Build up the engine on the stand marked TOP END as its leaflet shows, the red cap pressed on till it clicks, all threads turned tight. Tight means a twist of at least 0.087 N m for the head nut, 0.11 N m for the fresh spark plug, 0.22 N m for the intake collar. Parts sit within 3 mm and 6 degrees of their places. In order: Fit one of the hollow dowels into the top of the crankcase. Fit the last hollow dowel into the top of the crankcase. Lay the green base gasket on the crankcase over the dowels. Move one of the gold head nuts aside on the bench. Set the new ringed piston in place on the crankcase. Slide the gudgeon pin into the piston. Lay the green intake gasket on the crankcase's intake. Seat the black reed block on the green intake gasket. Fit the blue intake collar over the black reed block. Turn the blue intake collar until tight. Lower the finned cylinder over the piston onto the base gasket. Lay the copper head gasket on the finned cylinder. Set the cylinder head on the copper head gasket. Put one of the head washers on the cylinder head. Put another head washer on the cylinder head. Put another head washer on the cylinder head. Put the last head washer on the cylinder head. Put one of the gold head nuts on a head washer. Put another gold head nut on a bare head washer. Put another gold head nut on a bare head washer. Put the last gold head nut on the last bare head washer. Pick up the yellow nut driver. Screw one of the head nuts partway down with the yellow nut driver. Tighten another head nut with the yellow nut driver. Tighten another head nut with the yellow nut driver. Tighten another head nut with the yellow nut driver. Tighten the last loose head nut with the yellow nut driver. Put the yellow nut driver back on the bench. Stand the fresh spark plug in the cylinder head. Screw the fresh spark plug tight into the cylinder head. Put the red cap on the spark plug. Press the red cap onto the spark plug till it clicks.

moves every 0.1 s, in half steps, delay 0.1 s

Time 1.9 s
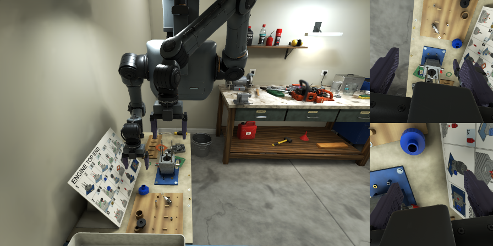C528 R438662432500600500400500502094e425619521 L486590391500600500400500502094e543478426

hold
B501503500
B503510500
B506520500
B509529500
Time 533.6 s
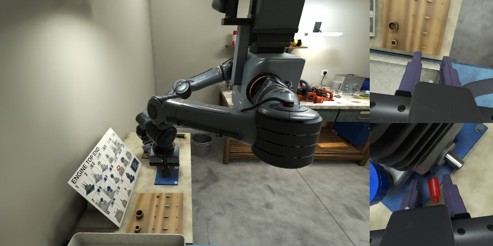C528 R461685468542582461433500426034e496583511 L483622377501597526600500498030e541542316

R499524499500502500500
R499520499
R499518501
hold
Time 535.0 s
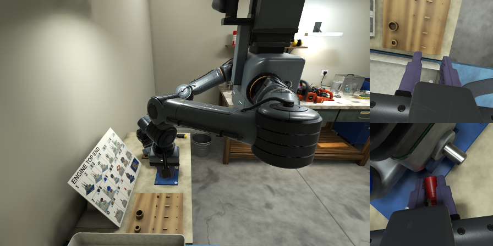C528 R460690468542582461432500427018e499589506 L483622377501597526600500498030e541542316

R499474501499500501500
R486464512495494509500
R476460522486484517500
R468448525475472529500
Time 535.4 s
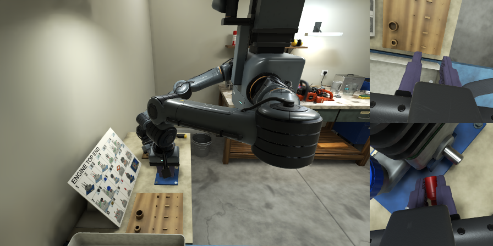C528 R459684470540582460435494425018e497584511 L483622377501597526600500498030e541542316

R468434522467462540500
R485416510466456547500e504452629
R500400497467454552500e519450631
R508394488470456554500e523444618
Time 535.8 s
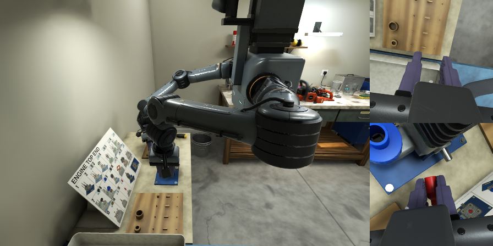C528 R454669473526583450466459415018e495574534 L483622377501596526600500498030e541542316

R512394484472456556500
R515396484473456554500
R514394486477456556500
R512394487480458558500
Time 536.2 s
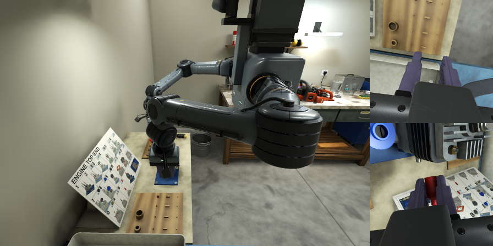C528 R456645470510579440517439423018e501561557 L483622377501597526600500498030e541542316

R514396486482458560500
R518400484483458564500
R525410480485458568500
R542448471489458572500e536488543
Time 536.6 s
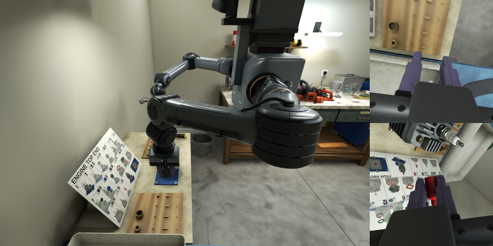C528 R459622467493571430567451444018e509552571 L483622377501597526600500498030e541542316

R556488462490462571500e528506532
R557514463493470560500
R546524472497480544500
R533522479498486528500
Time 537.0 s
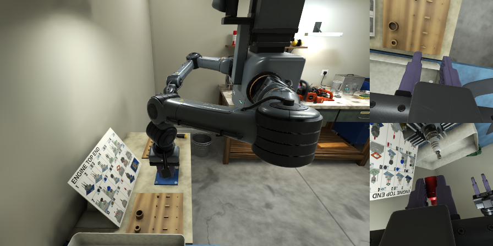C528 R470620460480561423594489467018e516553578 L483622377501597526600500498030e541542316

R521514487499492518500
R510506496499496510500
R503502500
R500500500
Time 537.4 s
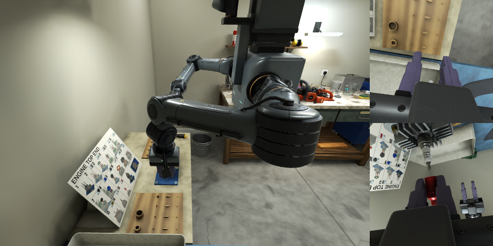C528 R474622457477557421596500472018e517557578 L483622377501597526600500498030e541542316

hold
hold
hold
R497510500500500497500
R496520502498500493500
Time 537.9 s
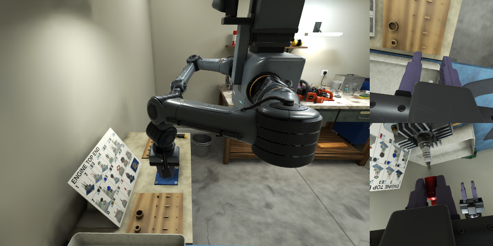C528 R474623457477557421596500472018e517557578 L483622377501597526600500498030e541542316

R496524502498500490500
R497522500498500490500
R497514500497500489500
R497508500497500489500
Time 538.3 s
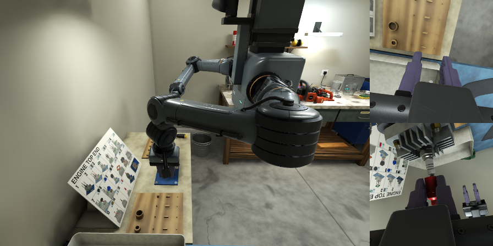C528 R473627457481557420596492472018e516559577 L483622377501597526600500498030e541542316

R497506500498500493500
R499506499
R501504499
R507504498
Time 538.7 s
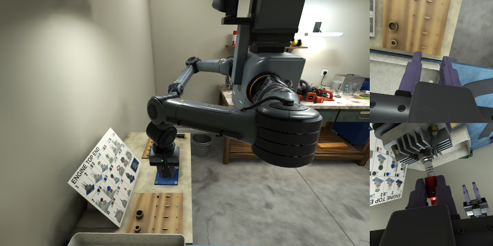C528 R473628457484557419595488473018e515560577 L483622377501597526600500498030e541542316

R511506497501500501500
R515506495502500504500
R515508495502498507500
R514508494503498508500
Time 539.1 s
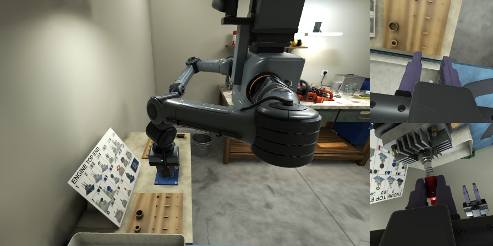C528 R474628457481557420595492471018e516560577 L483622377500597526600500498030e541542316

R514510494504498510500
R514512494504496510500
R513512495503496508500
R511514494503498506500
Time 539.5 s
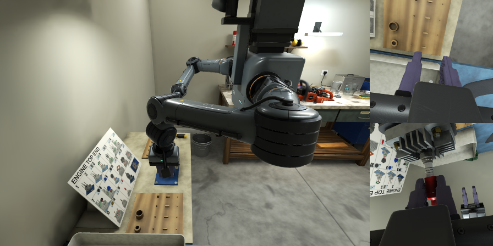C528 R475628457476557421596501472018e516560578 L483622377500597526600500498030e541542316

R506516497
R501516499501498496500
R497518500501498493500
R496520502503500494500
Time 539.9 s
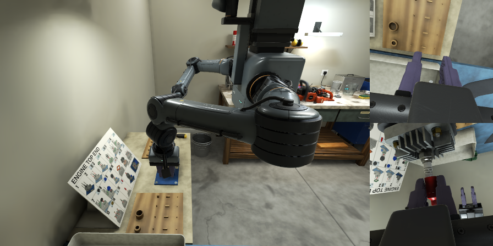C528 R475628457476556421596502473018e517561578 L483622377501597526600500498030e541542316

R496524502
R496526502
hold
hold
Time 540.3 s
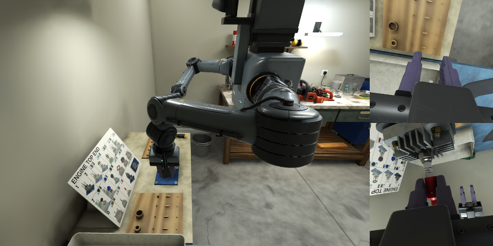C528 R475628457478555420596500473018e516561578 L483622377501597526600500498030e541542316

R497516503
R497508503e493488496
R496500502
R496492499
R497492494
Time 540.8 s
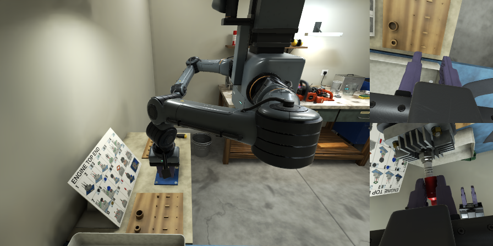C528 R474628457477557421596500473018e516560577 L483622377501597526600500498030e541542316

R498498493
R500502494
hold
hold
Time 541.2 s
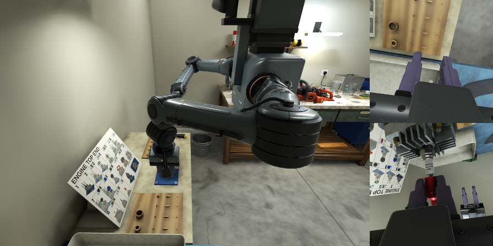C528 R474627457477558422596500472018e515559577 L483622377501597526600500498030e541542316

R499500501497500492500
R496500507495500485500
R496504507495500485500
R499506504495500487500
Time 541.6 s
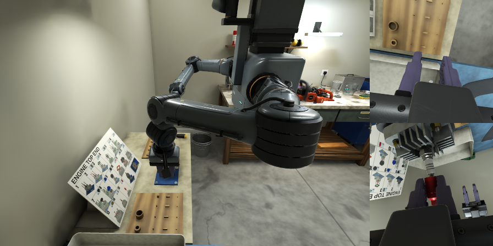C528 R473627457482558420596493473018e515559577 L483622377501597526600500498030e541542316

R499506501
R500504500
R503504500500500500500
R507502498
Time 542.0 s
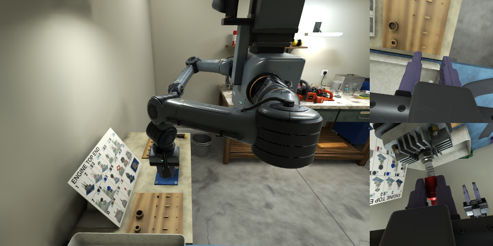C528 R473628457484557419595488473018e515559577 L483622377501597526600500498030e541542316

R511502497501500501500
R511502497502500504500
R514504497502498507500
R514506497503498508500
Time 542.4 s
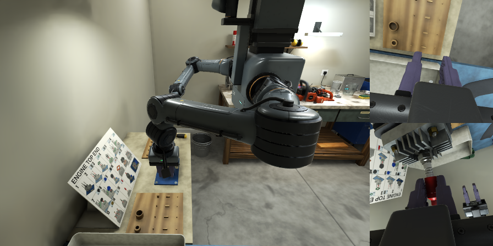C528 R474628457481557420596492472018e516560577 L483622377500597526600500498030e541542316

R514506497504498510500
R514508497504498510500
R514510497503496508500
R511510497503496506500
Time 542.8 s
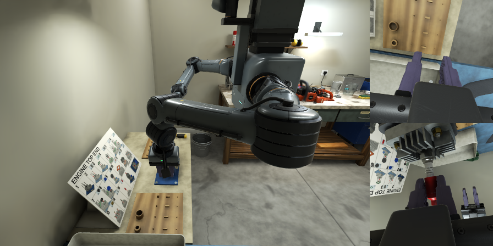C528 R474628457475557422596502471018e516560578 L483622377500597526600500498030e541542316

R507512498
R504514498500498494500
R500516500500498492500
R499518501
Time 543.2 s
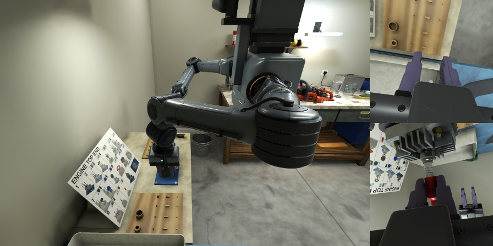C528 R475628457476556421596502472018e516561578 L483622377501597526600500498030e541542316

R499520501
R499524501504502496500
hold
hold
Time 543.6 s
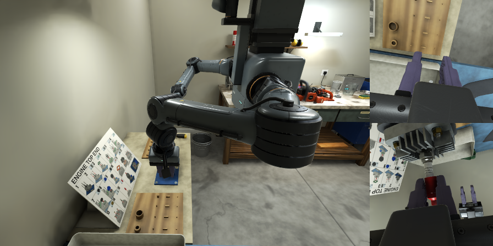C528 R474628457477555420596500473018e517561578 L483622377501597526600500498030e541542316

R499514501
R499506501
R500498503
R499492504
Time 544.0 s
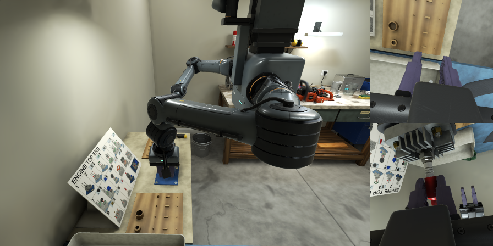C528 R474628457478557421596500473018e516560578 L483622377501597526600500498030e541542316

R500492506
R503498508
hold
hold
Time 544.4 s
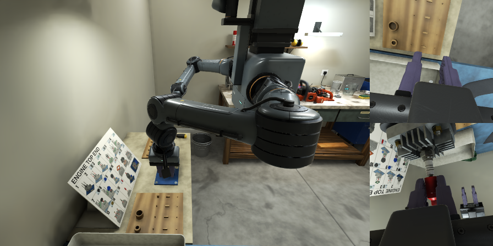C528 R474627458477557421596500472018e517560578 L483622377501597526600500498030e541542316

hold
R503500497503500508500e496494496
R504500493506500514500
R503502494505500515500
R500506497503500514500
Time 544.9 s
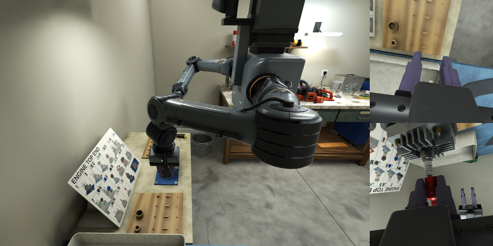C528 R475627458474558423596506472018e516559578 L483622377501597526600500498030e541542316

R501506499
R500504500
R496504502
R492502503
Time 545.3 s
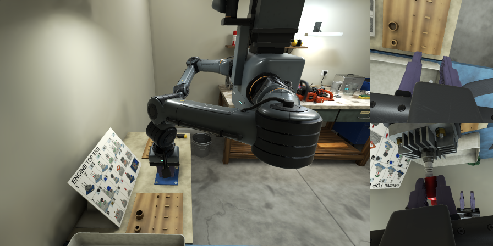C528 R475628457471557423595512472018e516560578 L483622377501597526600500498030e541542316

R487502505
R485502505500500497500
R485504505498502493500
R483504506498504490500
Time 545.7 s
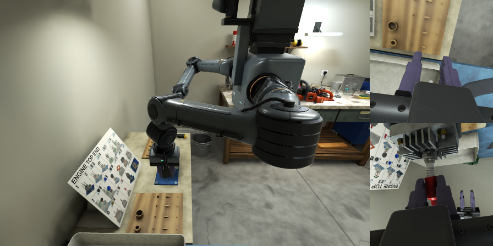C528 R475628457473557422596510474018e516560578 L483622377501597526600500498030e541542316

R483506506498504490500
R483508506498504490500
R485508505500504492500
R486508503503506494500
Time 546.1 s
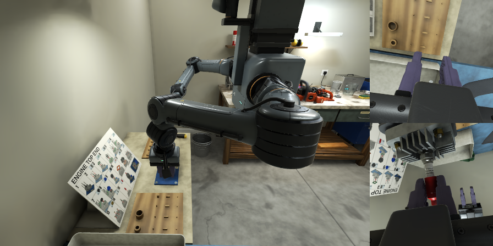C528 R474628457479556420597499475018e516560578 L483622377501597526600500498030e541542316

R489510503503506500500
R493510502503504506500
R496512502
R499514501504504504500
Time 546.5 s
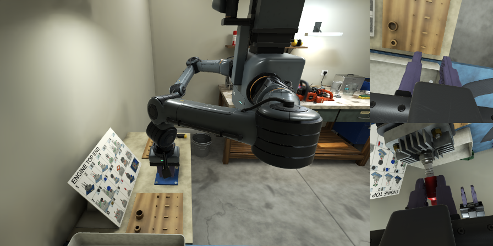C528 R474628457480556420596497474018e516560578 L483622377501597526600500498030e541542316

R499518501
R499520501504502501500
hold
hold
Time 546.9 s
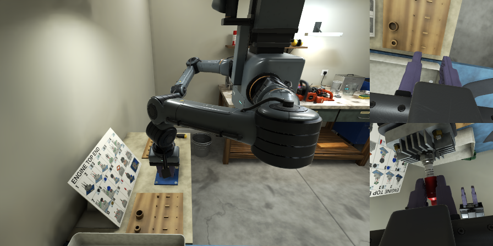C528 R474629457478556420596500473018e516561578 L483622377501597526600500498030e541542316

hold
R499508501
R499502501
R499500501
hold
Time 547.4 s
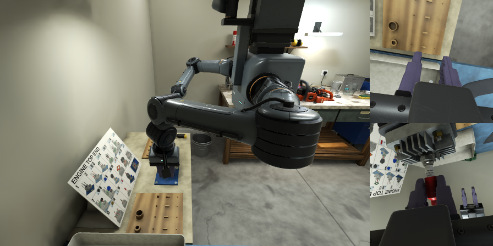C528 R474629457477557421596500473018e516561578 L483622377501597526600500498030e541542316

hold
R499500501500500500510
hold
hold
hold
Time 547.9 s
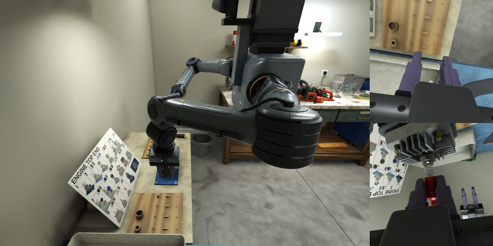C528 R474629457478557421596500473018e516561578 L483622377501597526600500498030e541542316

hold
hold
R501500499
hold
hold
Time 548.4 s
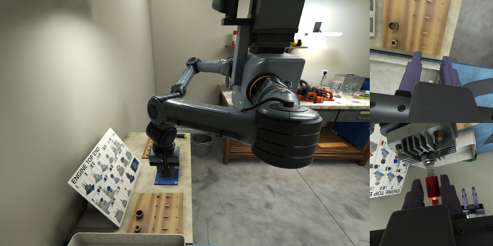C528 R474629457477557421596500472028e516561578 L483622377501597526600500498030e541542316

hold
R500486500
R500468500
R500452500e503468506
R500446500504500498472
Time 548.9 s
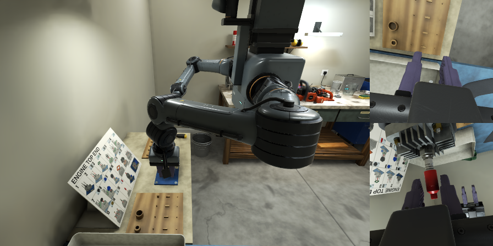C528 R474626457477557421596500472028e516559578 L483622377501597526600500498030e541542316

R499462499515500495500
R500484497527500492500
R500498497535500489500
R500504500539500488500
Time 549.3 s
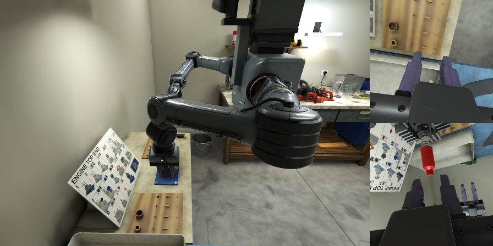C528 R474618457479566428596500473028e513550575 L483622377501597526600500498030e541542316

R500506500541500489500
R499506501541500489500
R499504501542500488500
R501502501542500488500e467442405
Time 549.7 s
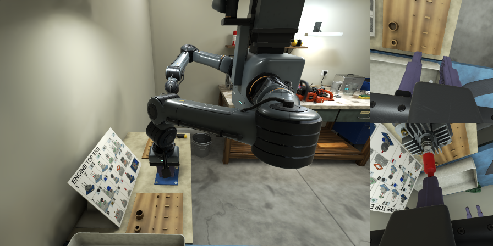C528 R474619457486586450596500472000e504538560 L483622377501597526600500498030e541542316

R501502501541500489500
R501502501541500489500
R501502501541500489500
R501502501538500489500
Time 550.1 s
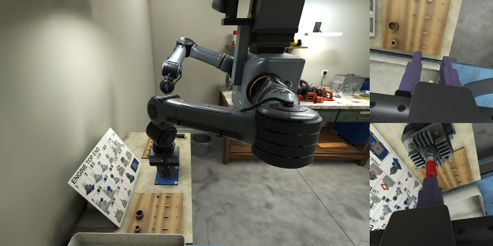C528 R474619458494598479596500472000e498527539 L483622377501597526600500498030e541542316

R500506500527500492500
R500510500513500495500
R500514503504500498500
R499514501
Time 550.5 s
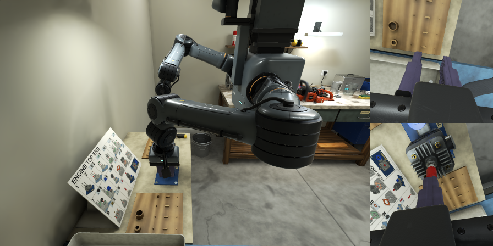C528 R474621458500600499596500472000e496524524 L483622377501597526600500498030e541542316

R499514499
R501514499
R501512499
R501516501
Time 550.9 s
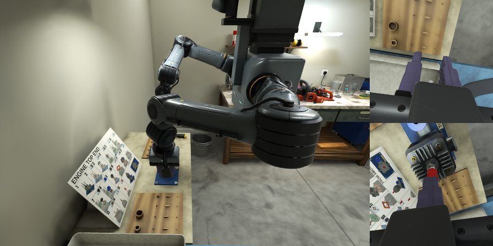C528 R474623458500600500596500472000e496525523 L483622377501597526600500498030e541542316

R501520501
R503522500
R503524500
R503526500
R503528500
R503530500
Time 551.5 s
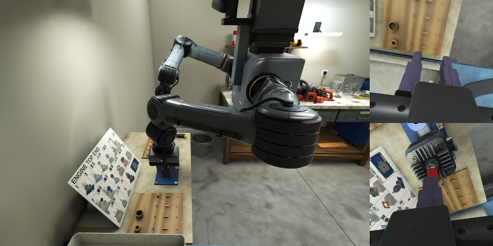C528 R474623458500600500596500472000e496526523 L483622377500597526600500498030e541542316

hold
hold
R503530500
R503532500
R503534500
R503536500
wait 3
R503522500
R503508500
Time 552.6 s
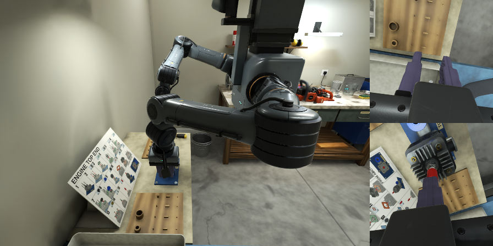C528 R474623458500600500596500472000e495526523 L483622377500597526600500498030e541542316

R503486500
R501466501500502500530
R500466517499518501500
R504482537497538500500
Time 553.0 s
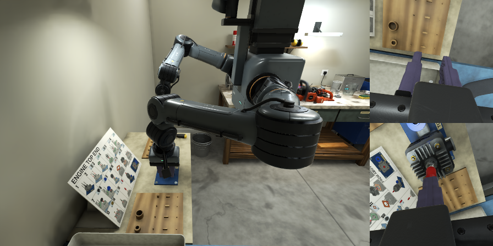C528 R475620458500600500596500472000e496524524 L483622377501597526600500498030e541542316

R508494558496558499500e510504570
R510502573493574499500e515512589
R513506585491586497500e522520604
R513506590491592495500
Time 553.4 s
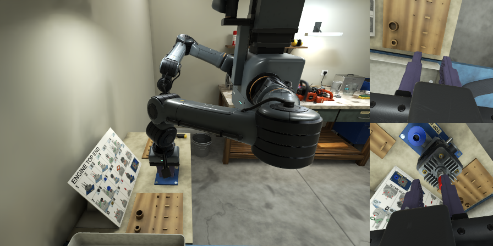C528 R476617470500600496576498436030e499525539 L483621377501597526600500498030e541542316

R515508592491594492500
R513508590493594490500
R513506590493594490500
R513506593491594489500e566526593
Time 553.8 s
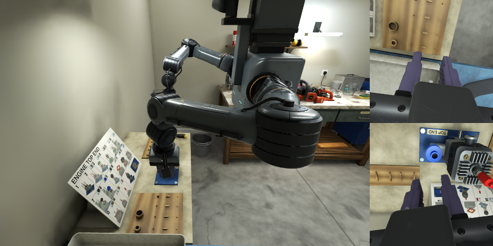C528 R479619490500599490516490402030e507531562 L483622377501597526600500498030e541542316

R513506593491594486500e571524585
R513506590493594485500e574526579
R513506590493594485500e577530570
R513506590493592482500e579528565
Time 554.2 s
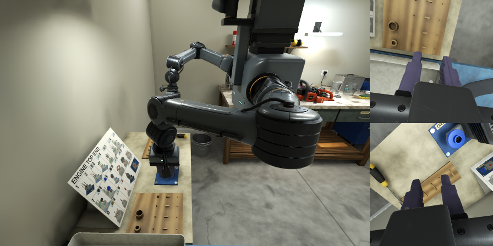C528 R482620510500599483446485417030e522537581 L483622377501597526600500498030e541542316

R513506587493588482500e575526549
R512506580493582482500e570526542
R510504568494568483500e557520533
R507504554495554487500e543510519
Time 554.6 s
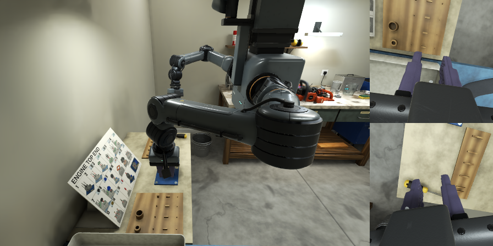C528 R485621529499597477405492470030e539543594 L483622377501597526600500498030e541542316

R505504538498538490500e530510515
R502502524498524493500e516506507
R500500511e509504505
R500500503500502500500e503504503
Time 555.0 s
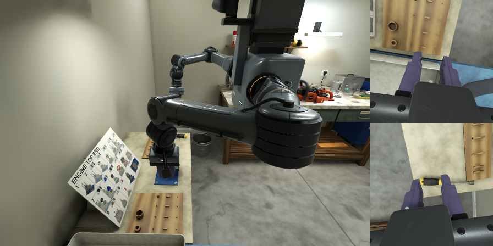C528 R486622538500597474400500501030e546546597 L483622377501597526600500498030e541542316

hold
hold
hold
hold
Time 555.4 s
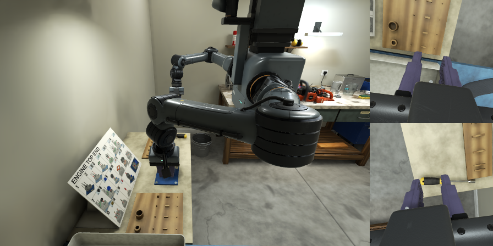C528 R486622538499597474400500502030e547546597 L483622377501597526600500498030e541542316

hold
hold
hold
hold
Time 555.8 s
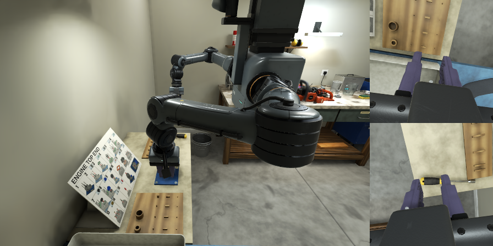C528 R486622538499597474400500502030e547546597 L483622377501597526600500498030e541542316

hold
hold
hold
hold
